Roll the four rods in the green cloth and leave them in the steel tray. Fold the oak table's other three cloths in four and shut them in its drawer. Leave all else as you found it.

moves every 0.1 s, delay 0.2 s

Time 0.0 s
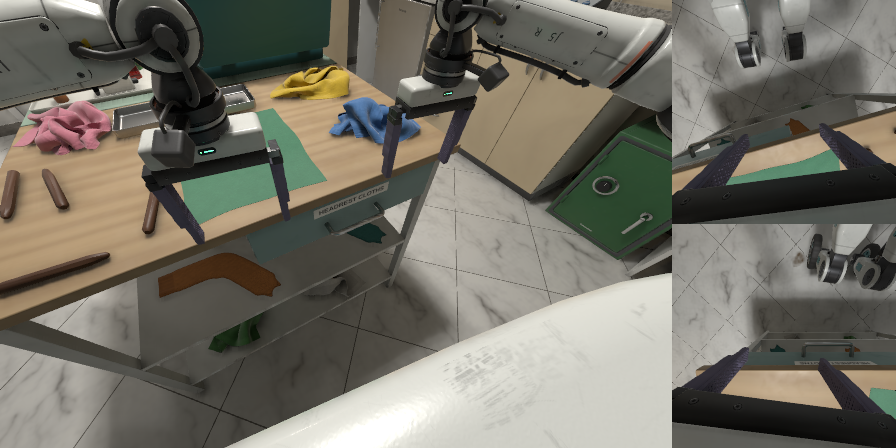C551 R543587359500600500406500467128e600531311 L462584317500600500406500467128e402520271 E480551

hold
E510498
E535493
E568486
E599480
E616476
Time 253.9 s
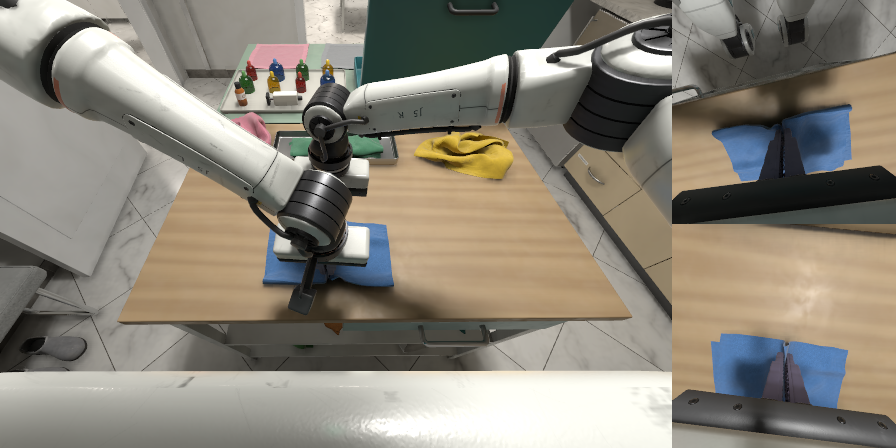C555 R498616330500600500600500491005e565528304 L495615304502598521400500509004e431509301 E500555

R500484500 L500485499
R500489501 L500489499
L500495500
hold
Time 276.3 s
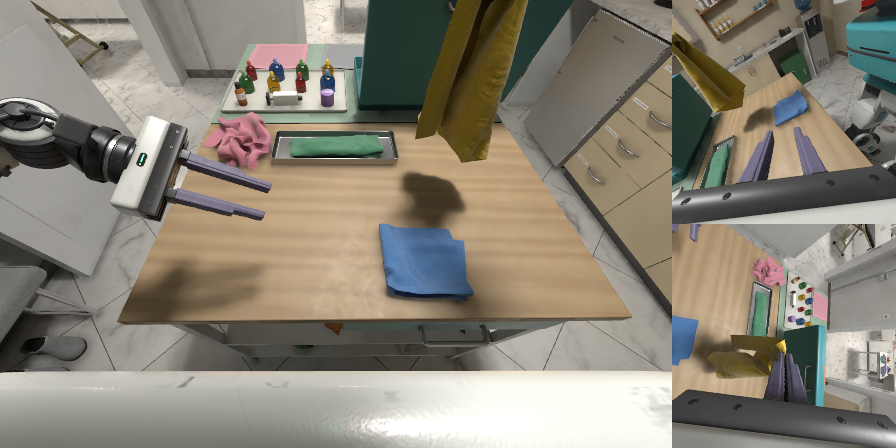C555 R550511359469576558506441581002e611495267 L471579317589546501486529405037e366532258 E500555

R464498469491494506500e494494501 L495494505491497493500
R465497469491494507500e494494501 L495494505492497493500
R466497470491495507500e494496502 L495495504492498494500
R466498472492495506500e494497504 L496495504493498494500e501499503
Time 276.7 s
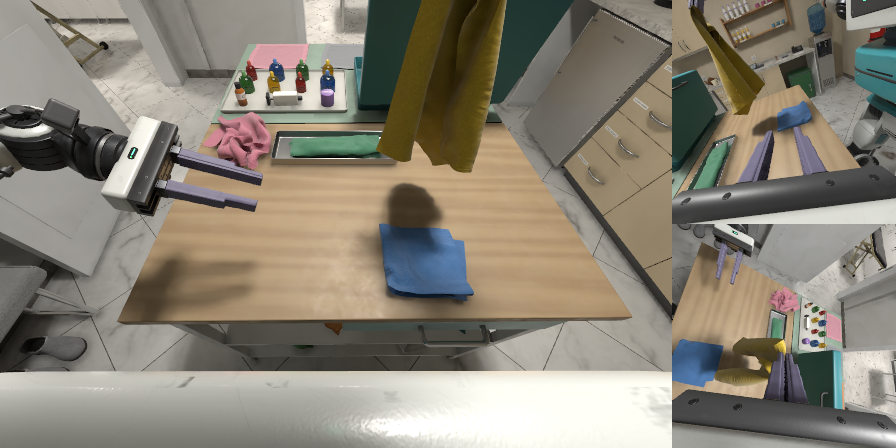C555 R535510346456578544504453588002e608493268 L469576319593536500494516401037e366534258 E500555

R468498474493496506500e494497504 L496496504493498495500
R472498477493496506500 L496496504494498495497
R477498480494497505500 L497497503495499496500
R482499485495498504500 L498497503496499497500
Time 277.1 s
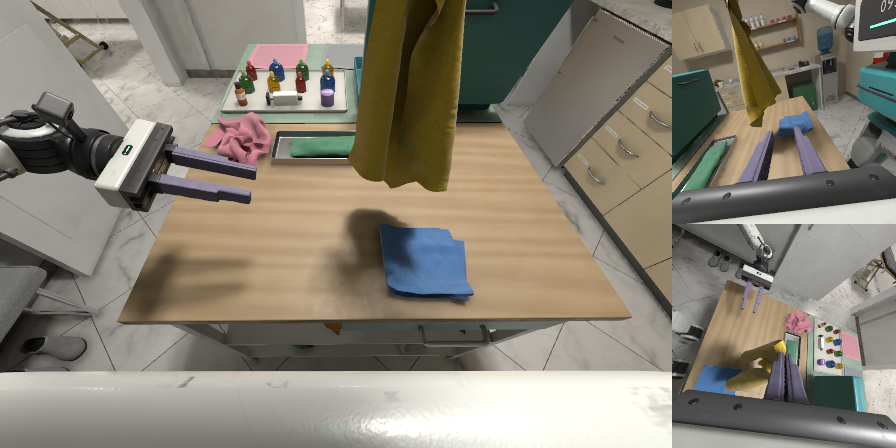C555 R520508334446578531502464593002e606491269 L467574321596528499498505400037e366534259 E500555

R491499492 L499498502
R497500497 L500499500499500499500
hold
hold
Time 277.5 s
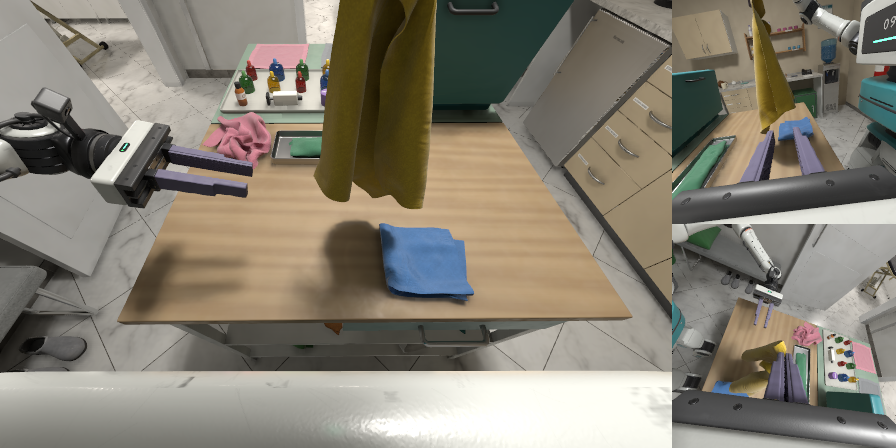C555 R514508329442577526501469595002e605491270 L466573322597524499499500400034e367535259 E500555

hold
hold
hold
hold
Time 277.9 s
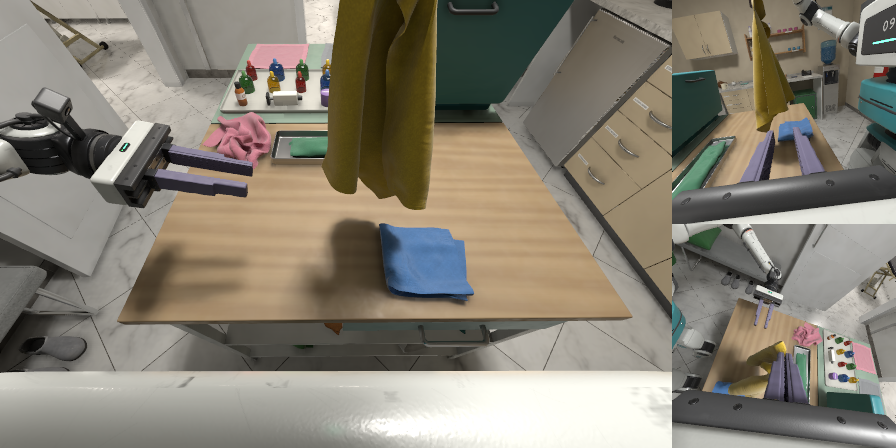C555 R513508329442577526501469595002e605491270 L466573322597524499499500400034e366535259 E500555

hold
hold
hold
hold
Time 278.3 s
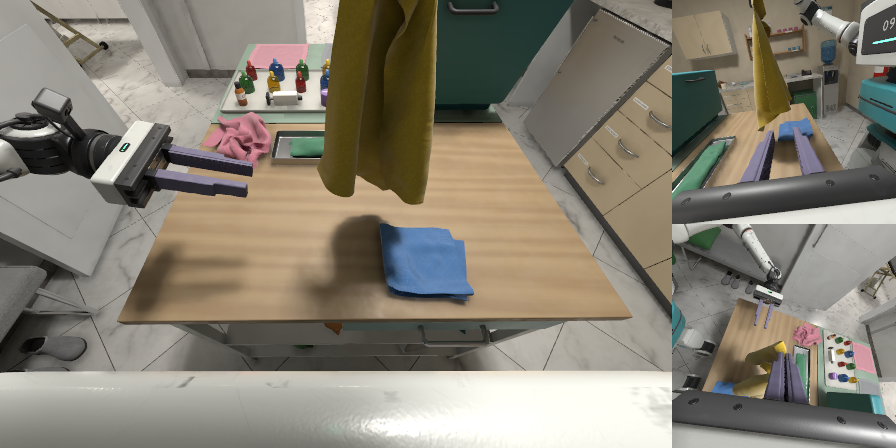C555 R514508329442577526501469595002e605491270 L466573322597524499499500400034e366535259 E500555

hold
hold
hold
hold
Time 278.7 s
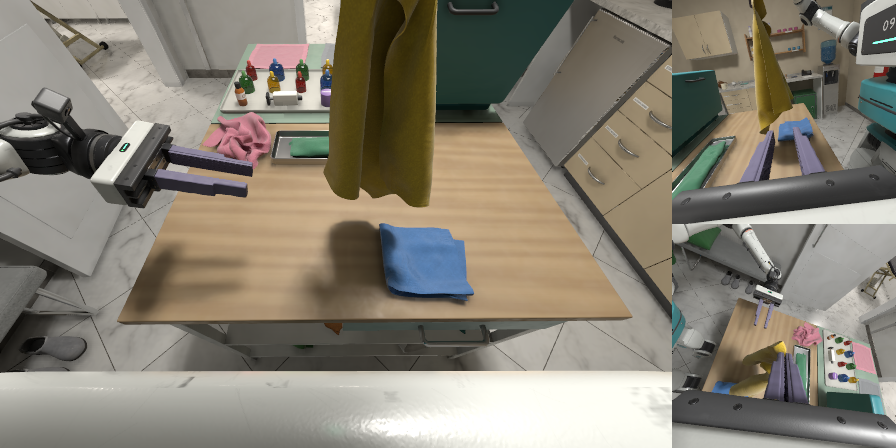C555 R514508329442577526501469595002e605491270 L466573322597524499499500400034e366535259 E500555

hold
hold
hold
hold
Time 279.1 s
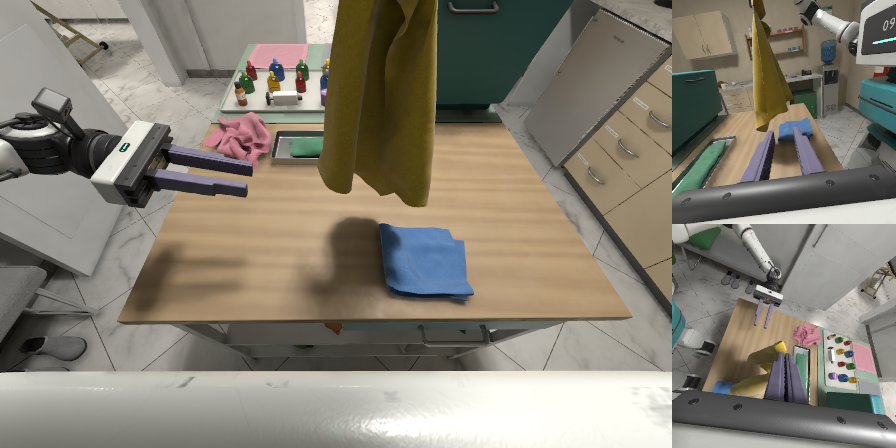C555 R514508329442577526501469595002e605491270 L466573322597524499499500400034e366535259 E500555

hold
hold
hold
hold
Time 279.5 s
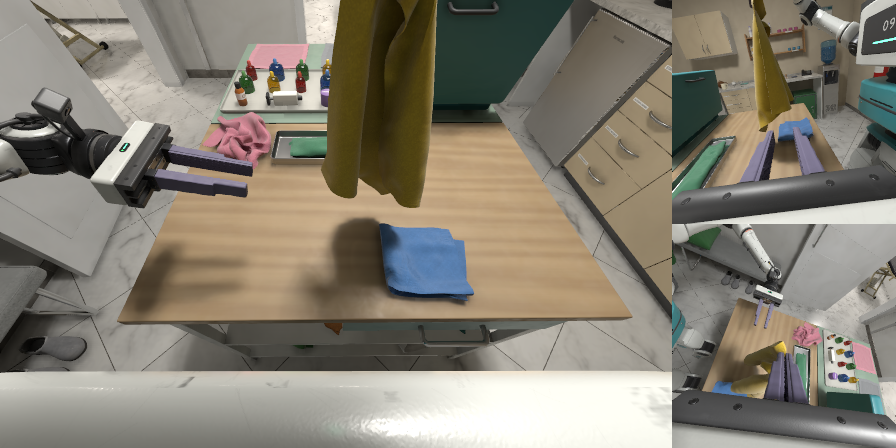C555 R514508329442577526501469595002e605491270 L466573322597524499499500400034e366535259 E500555

hold
hold
hold
hold
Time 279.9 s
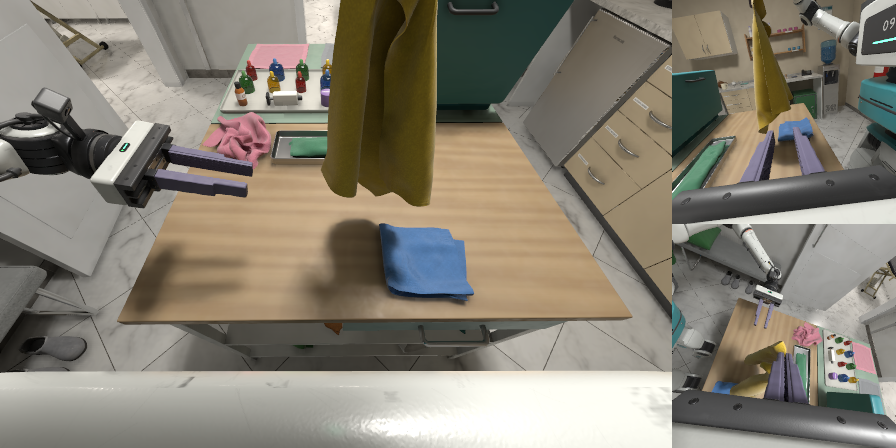C555 R514508329442577526501469595002e605491270 L466573322597524499499500400034e366535259 E500555

hold
hold
hold
hold
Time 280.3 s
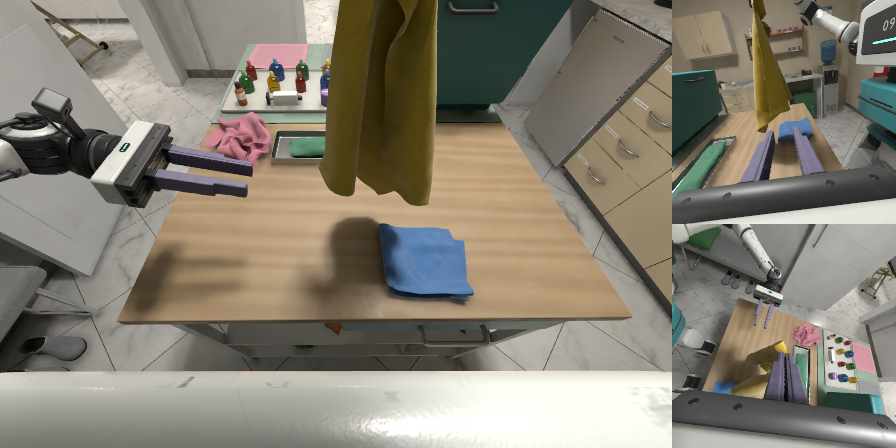C555 R514508329442577526501469595002e605491270 L466573322597524499499500400034e366535259 E500555

hold
hold
hold
hold
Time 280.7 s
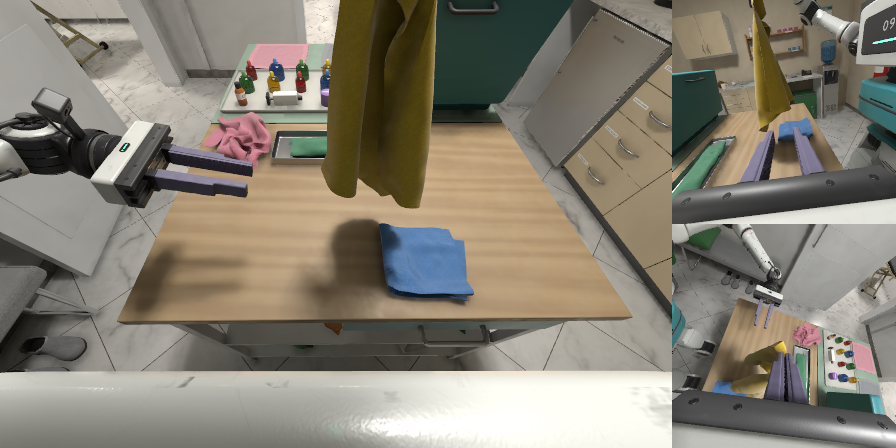C555 R514508329442577526501469595002e605491270 L466573322597524499499500400034e366535259 E500555

hold
hold
hold
hold
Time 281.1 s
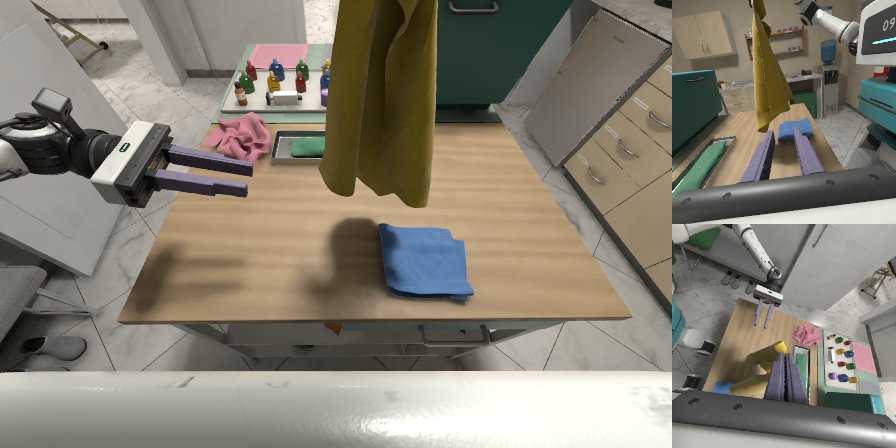C555 R514508329442577526501469595002e605491270 L466573322597524499499500400034e366535259 E500555

hold
hold
hold
hold
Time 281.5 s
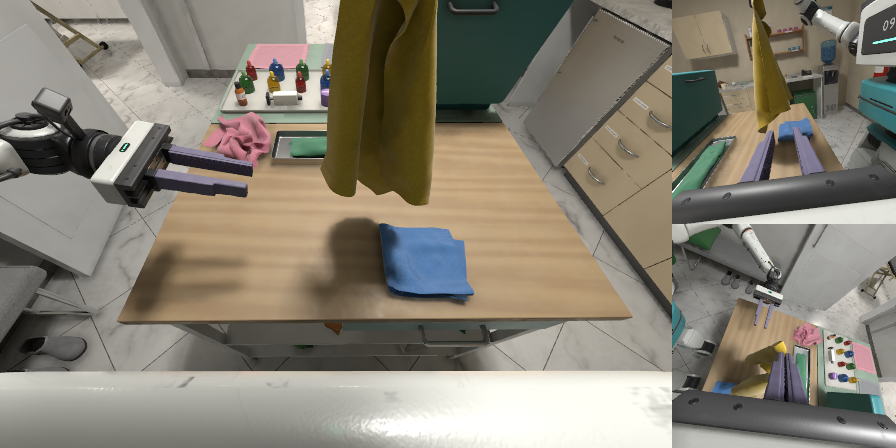C555 R514508329442577526501469595002e605491270 L466573322597524499499500400034e366535259 E500555

hold
hold
hold
hold
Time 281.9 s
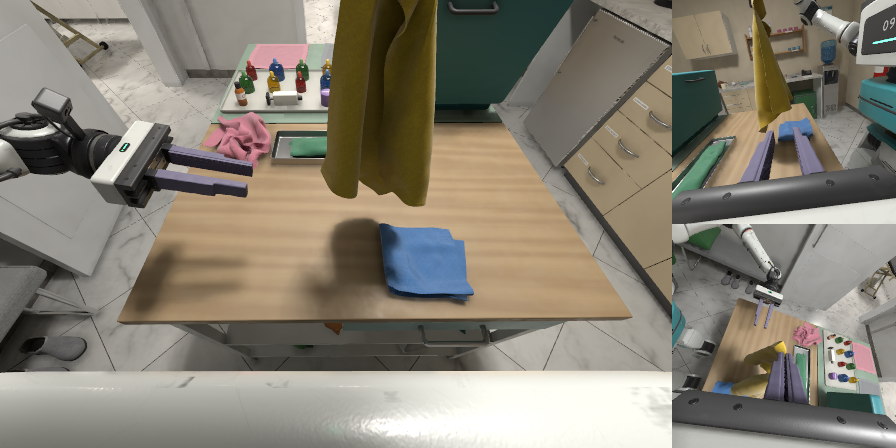C555 R514508329442577526501469595002e605491270 L466573322597524499499500400034e366535259 E500555

hold
hold
hold
hold
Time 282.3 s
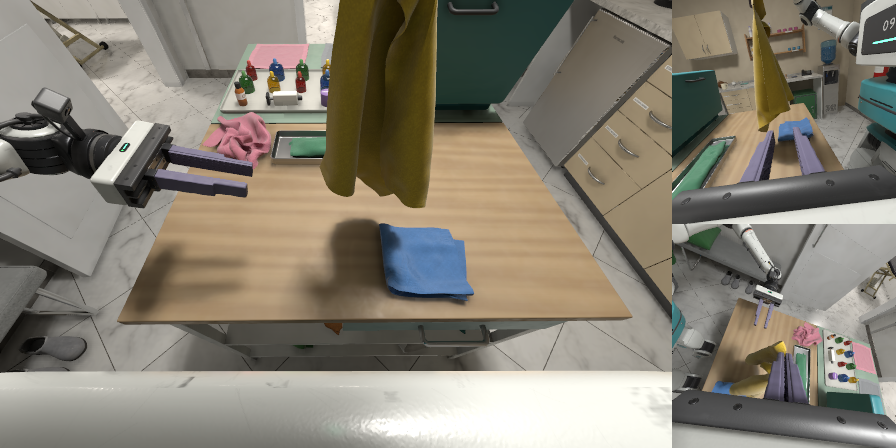C555 R514508329442577526501469595002e605491270 L466573322597524499499500400034e366535259 E500555

hold
hold
hold
hold
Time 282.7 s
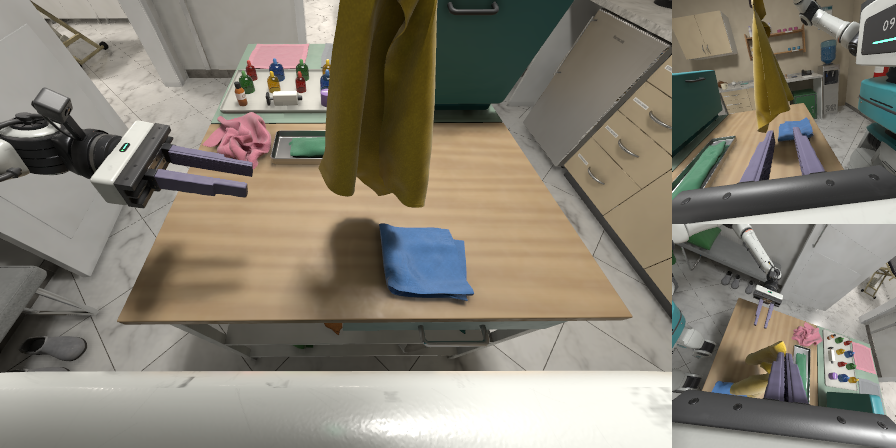C555 R514508329442577526501469595002e605491270 L466573322597524499499500400034e366535259 E500555

hold
hold
hold
hold
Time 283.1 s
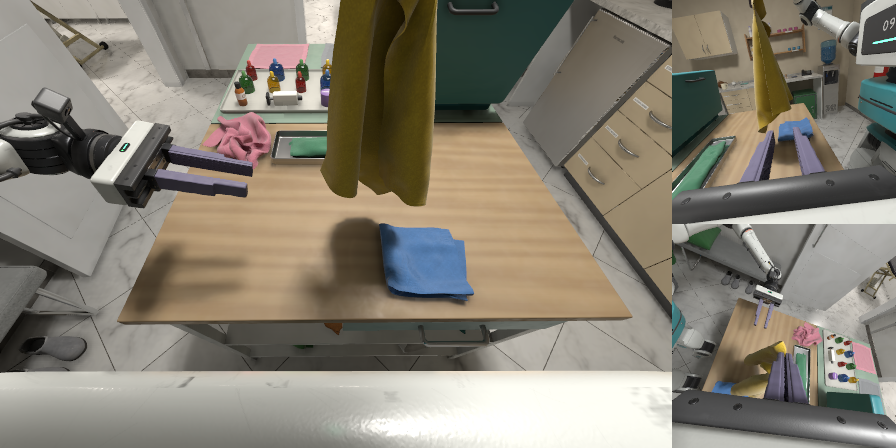C555 R514508329442577526501469595002e605491270 L466573322597524499499500400034e366535259 E500555

hold
hold
hold
hold
hold
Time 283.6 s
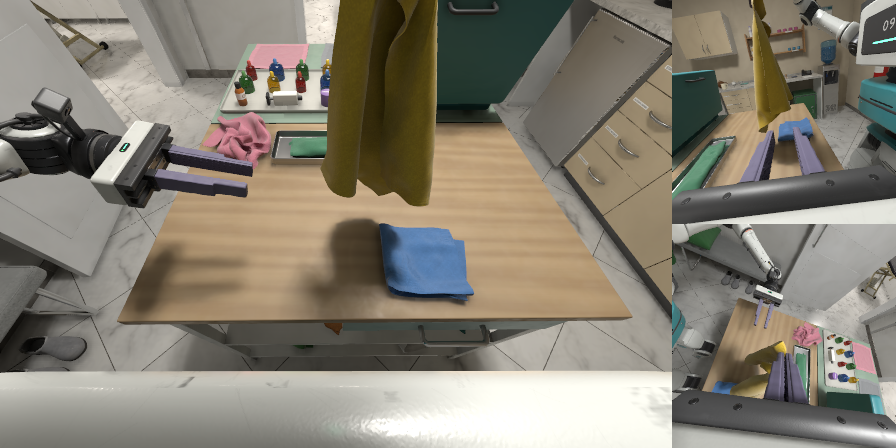C555 R514508329442577526501469595002e605491270 L466573322597524499499500400034e366535259 E500555

hold
hold
hold
hold
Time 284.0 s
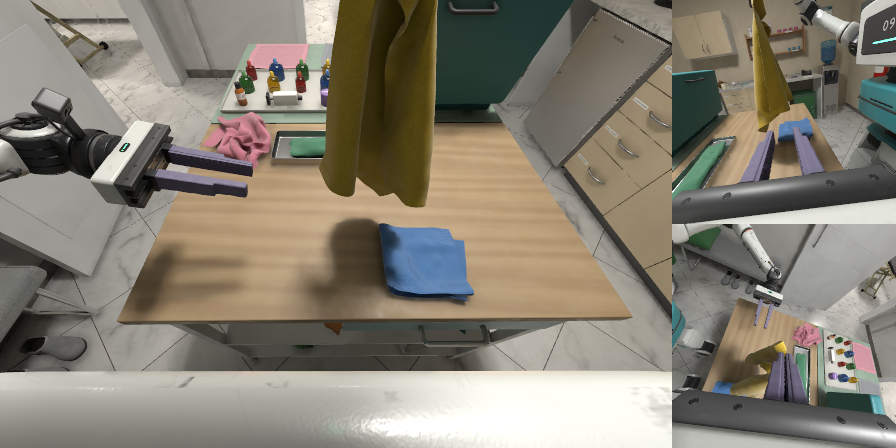C555 R514508329442577526501469595002e605491270 L466573322597524499499500400034e366535259 E500555

hold
R500500499500496499500 L502500500500501501500
R500500498501492499500 L504499499500502503500
R500500498502490498500 L506499499500503503500
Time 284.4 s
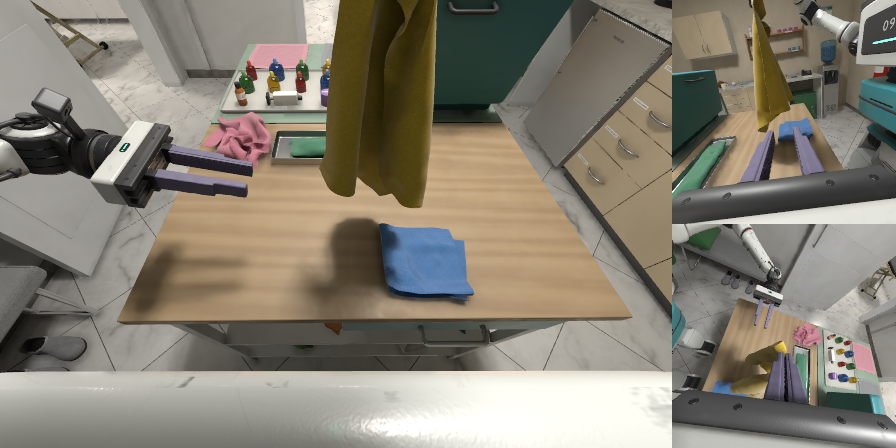C555 R514508329442577525500469595002e605491271 L466573322597524499499500400034e367535259 E500555

R500500498502489498500 L507498499501504503500
R500500497502487498500 L507498499501505504500
R500500497502486498500 L508498499500505504500
R500500497502485499500 L509498499500506503500
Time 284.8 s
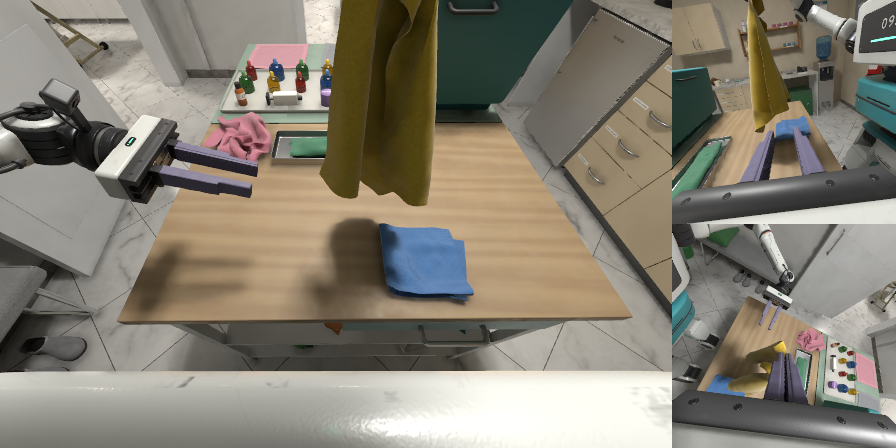C555 R513508328440578518484467593002e603493274 L469572321596529494493501400034e368533263 E500555

R500500496502484499500 L509498499501507503500
R500500497503485499500e494501506 L509498499500507502500
R500500496503485500500 L509498498500507501500
R500500496503485501500 L508498498500508501500
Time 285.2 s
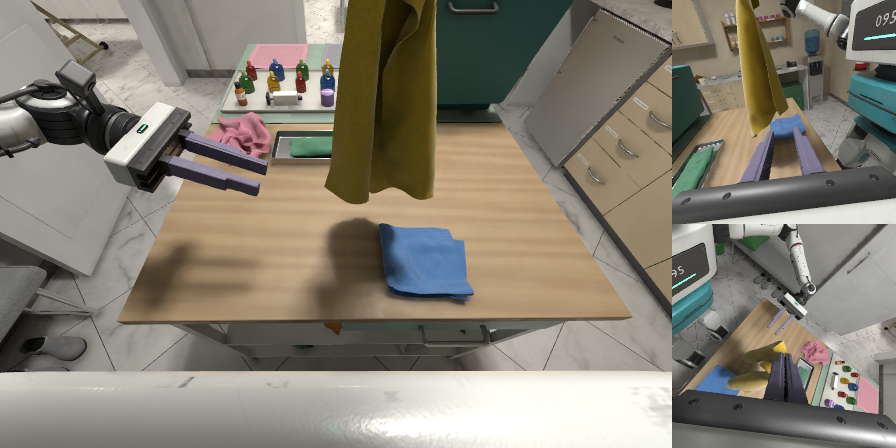C555 R514508326439579506462464585002e600494277 L473571321593534485484501401034e372531269 E500555

R500500497502486501500 L508498499500508501500
R500500498502488501500 L508498499500507500500
R500500497502489502500 L507498499500506500500
R500500497502491502500 L505499499500505500500
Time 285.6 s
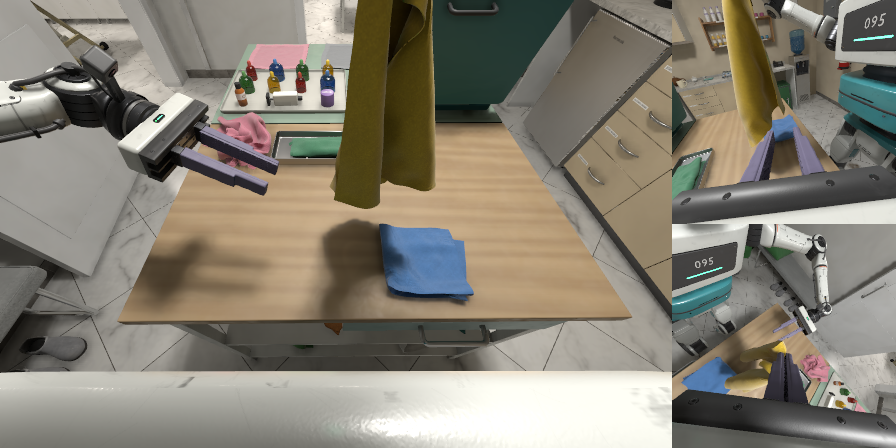C555 R513508325438578496445460574002e598496281 L476571320590535474472500404034e377530276 E500555

R500500498501493501500 L504499499499504499500
R500500499501496500500 L502499500
L501500500500501500500
L500500500
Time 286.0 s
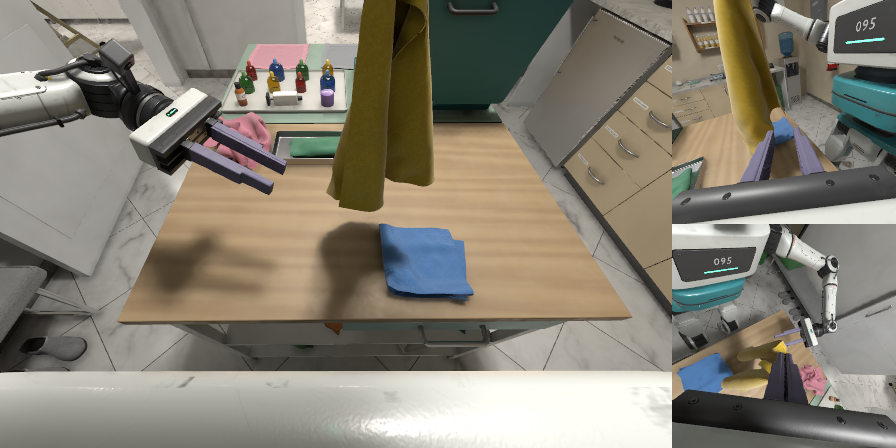C555 R514508324437577490437457565002e597498283 L478570319588534467465500406034e380531280 E500555

hold
hold
hold
hold
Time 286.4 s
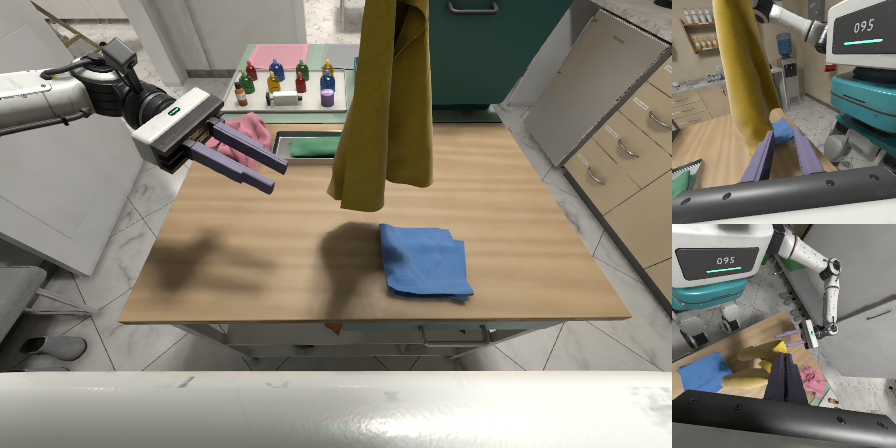C555 R514508324437577490437457565002e597497283 L478570320588534467465500406034e380531280 E500555

hold
hold
hold
hold
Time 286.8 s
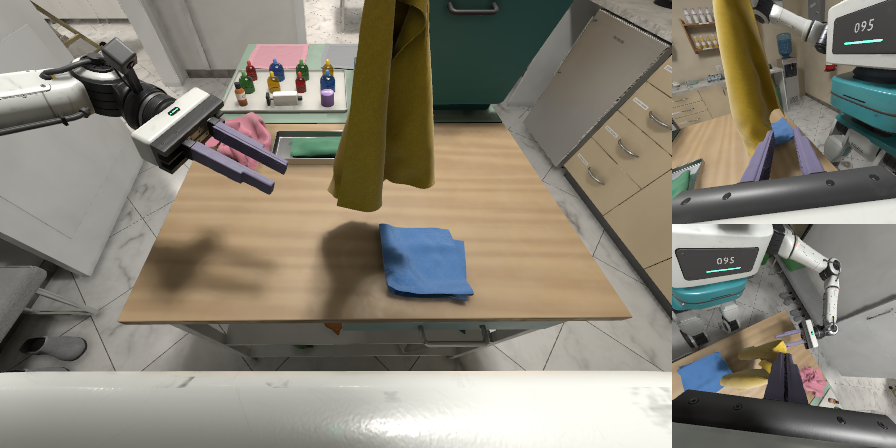C555 R514508324437577490437457565002e597497283 L478570320588534467465500406034e380531280 E500555

hold
hold
hold
hold
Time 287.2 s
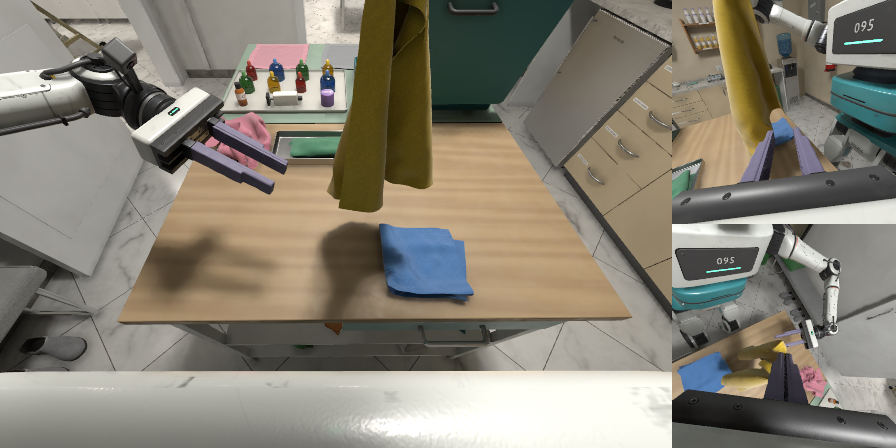C555 R514508324437577490437457565002e597497283 L478570320588534467465500406034e380531280 E500555

hold
hold
hold
L511500495
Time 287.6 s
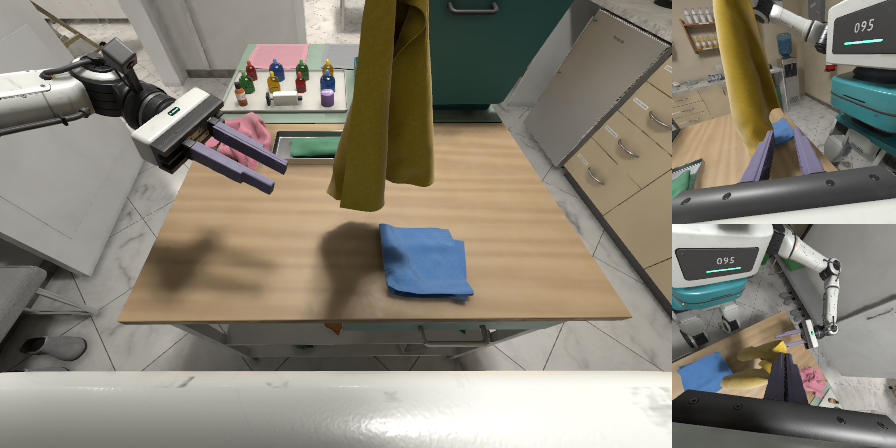C555 R514508324437577490437457565002e597497283 L478570320588534467465500406034e380531280 E500555

L522499490500500500497e504495504
L530499486
L533499485
L532500486
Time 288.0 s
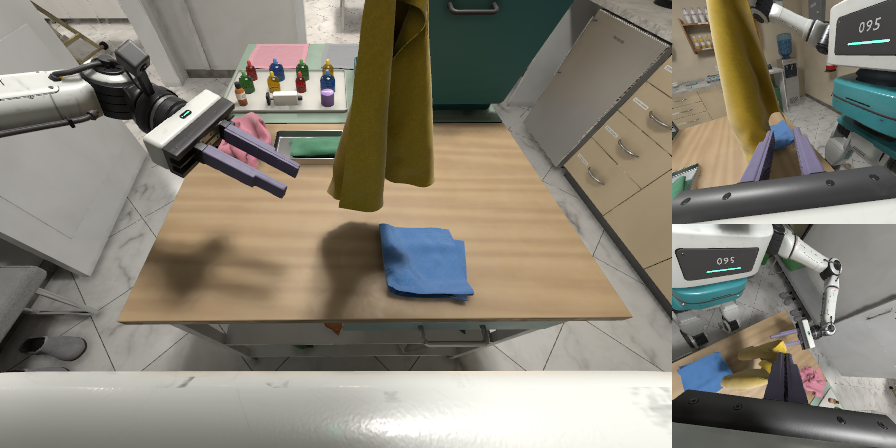C555 R514508324437577490437457565002e597497283 L487570316588534467465500406031e381529281 E500555

L528500488500500500496
L523501491
L518503493
L515505495
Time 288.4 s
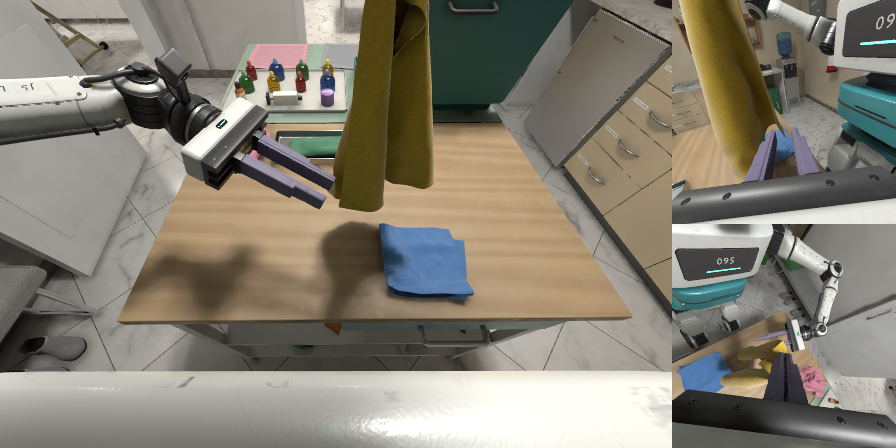C555 R514508324437577490437457565002e597497283 L499570310588535467465500406027e385529285 E500555

L514506495500500499495e505500505
L512506496
L509505497
hold
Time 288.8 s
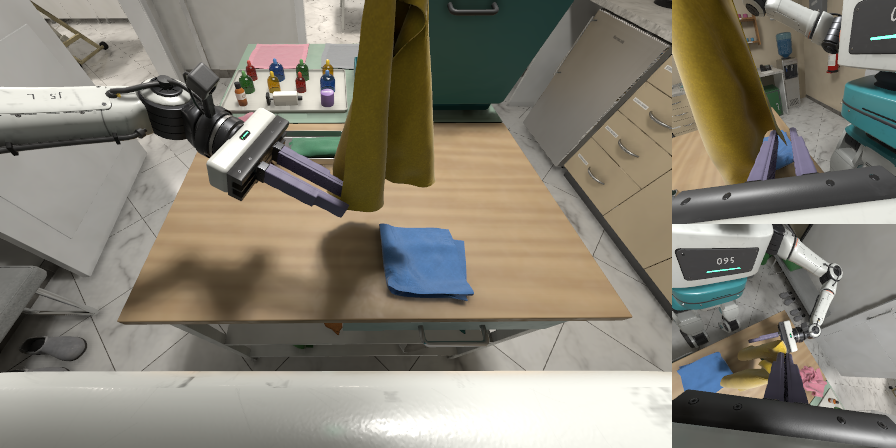C555 R514508324437577490437457565002e597497283 L506572308588534467465500406022e388530287 E500555

hold
L500500500
hold
L500500500500500501478
hold
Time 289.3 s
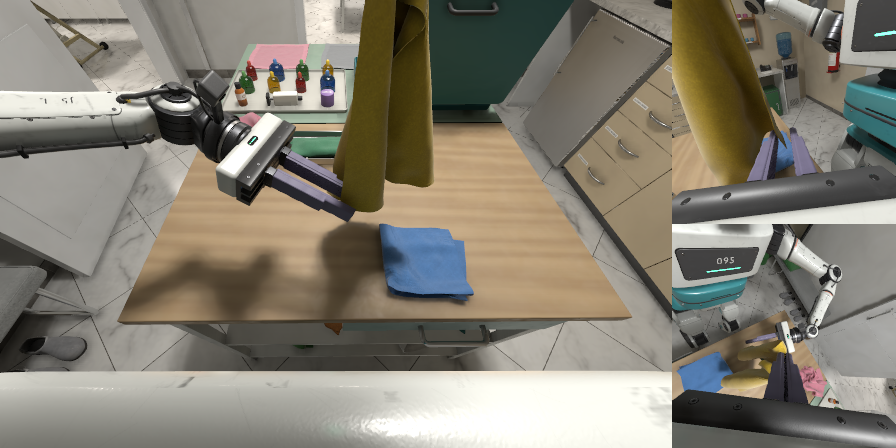C555 R514508324437577490437457565002e597497283 L507573307588534467465500406022e388530288 E500555

hold
hold
hold
hold
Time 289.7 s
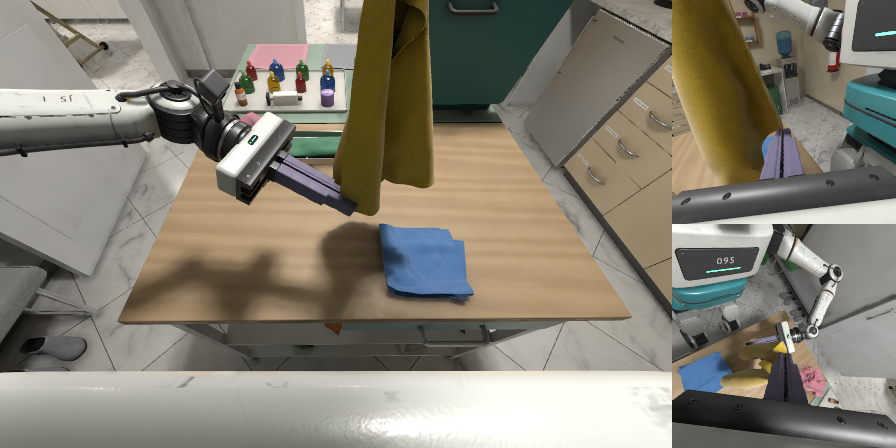C555 R514508324437577490437457565002e597497283 L507573307588534467465500406002e388530288 E500555

L498500500
R499502501499502500500 L491497502500499502500
R499503502498504500500 L482493505501499504500
R500504502497506500500 L476491506501498505500
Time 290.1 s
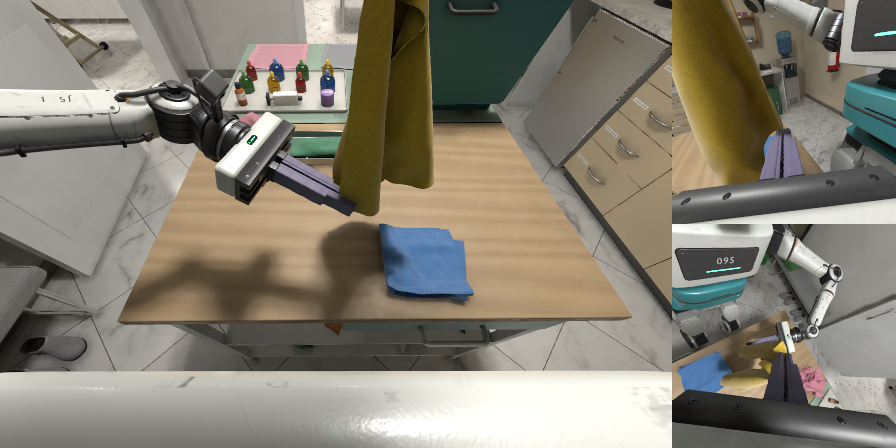C555 R513508324437577491438457566002e597498282 L505573308588535467465499406002e387529287 E500555

R500505502497508500500 L472490508500497506500
R499506503497509499500 L468488508500497507500
R499506503497509499500 L466487509501497508500e488483482
R499507503497509500500 L465487509501496508500e489482481
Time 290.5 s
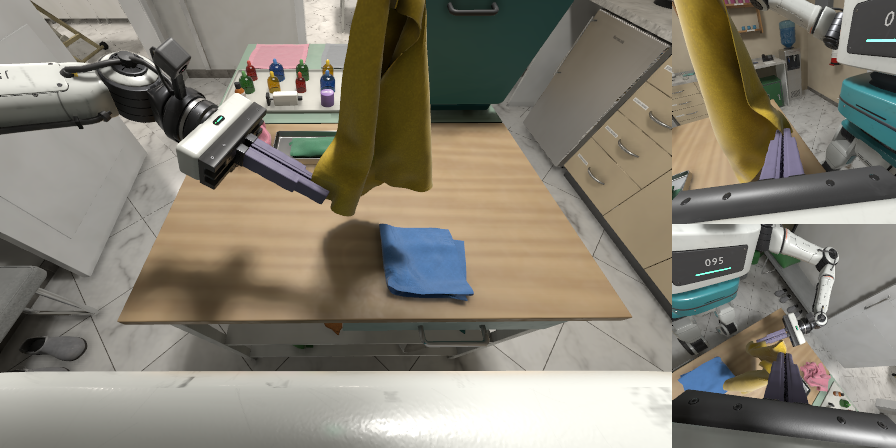C555 R513511325437577494446461574002e599498281 L493568311585544471469498405002e381524280 E500555

R499507504496510500500 L465487509502495508500
R499507503496510500500 L466486509502495508500
R499507503497509500500e507499494 L468486509502495508500
R499508503497509501500e507499494 L472486509503496508500
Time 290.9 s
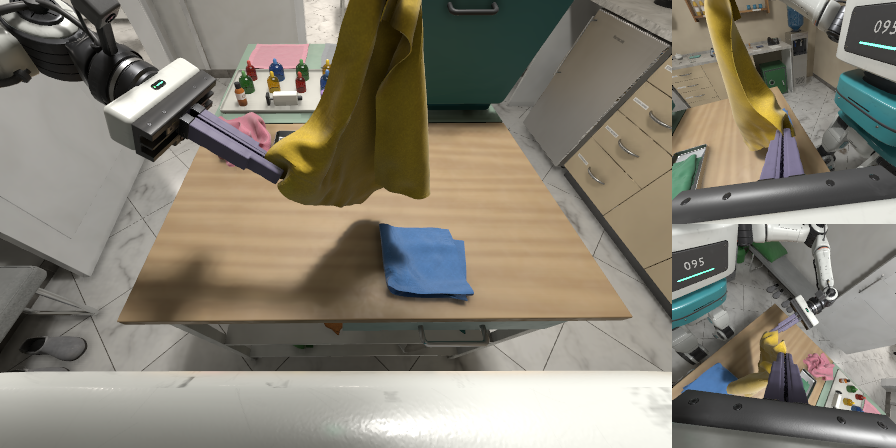C555 R513514326436577499457465584002e601499280 L477562316581554479477497403002e376517271 E500555

R499508503497509501500 L475486509504496508500
R499509503497508501500 L478486509504496508500
R498510502497507501500 L480485509504497508500
R498512503497507501500 L481484509504497509500
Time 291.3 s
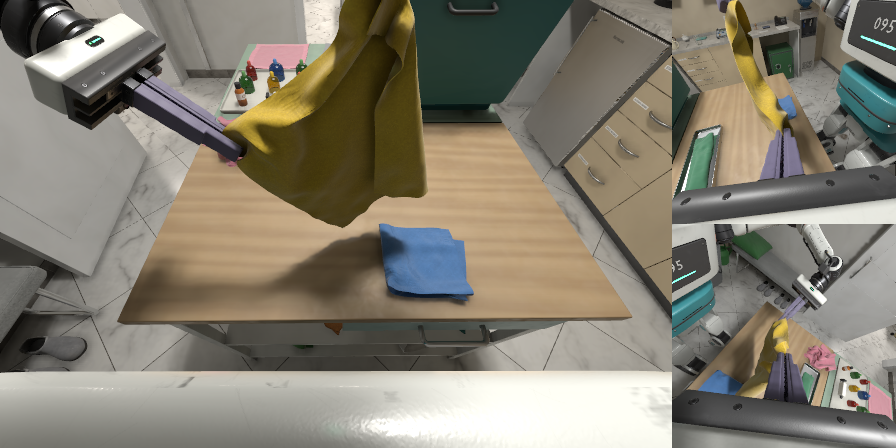C555 R512517328435576504469469590002e604499278 L466556320575565488483500401002e373514266 E500555

R498513503497508501500 L482483510505496510500
R498513503497508501500 L483483510506496511500
R498514503498507502500 L483482509505496511500e506482496
R497515503498507502500 L484482509505496511500e507480495
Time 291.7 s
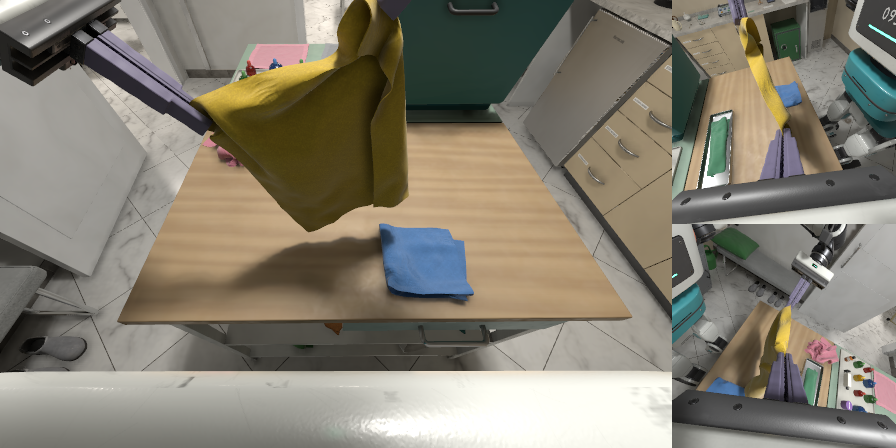C555 R511523329435576508481473594002e607501277 L457548324565576497488506401002e374508263 E500555

R497515502497507502500 L485482509506496511500
R497513502497506501500 L486483508505495511500
R497513503498506501500 L487484508505495510500
R498512503498506502500 L489485508505496509500
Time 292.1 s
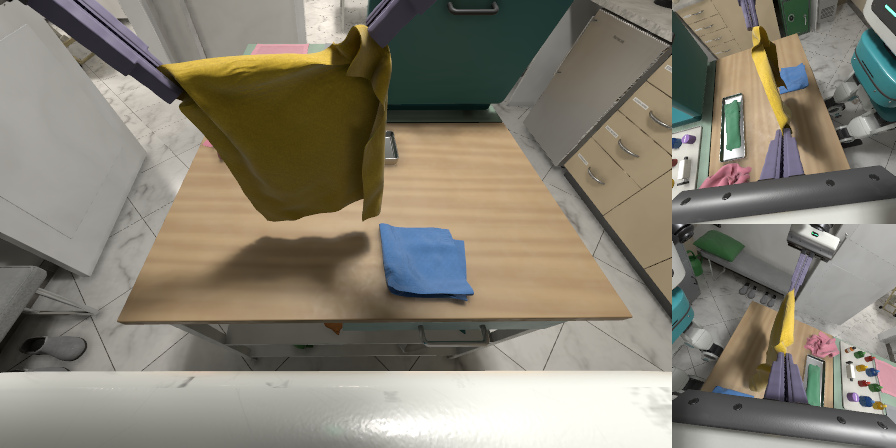C555 R510529330434574512491476597002e609503276 L451540328552585507494513401002e377500261 E500555

R498511502498505502500 L490487507505496508500
R499509501499504501500 L491489506504496507500
R499508501499503500500 L492491504503496505500
R499504501499502500500 L495495502
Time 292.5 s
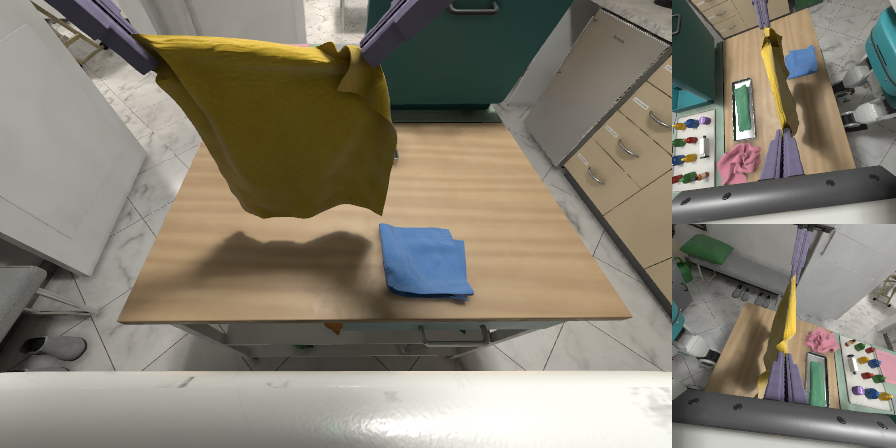C555 R509534331433573516499478598002e611505275 L446534331540590517498519402002e379496260 E500555

R500502500
hold
hold
L500499500
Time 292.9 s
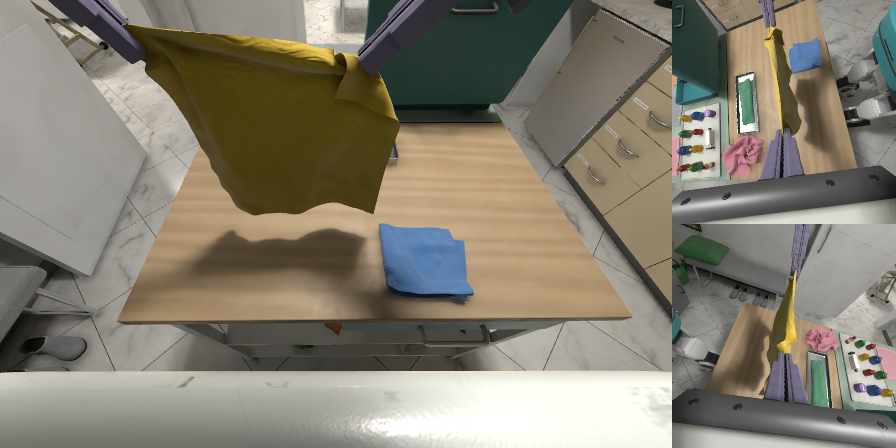C555 R508536331433573516501479598002e611505275 L445533332538591519499520402002e380495260 E500555

hold
hold
hold
hold
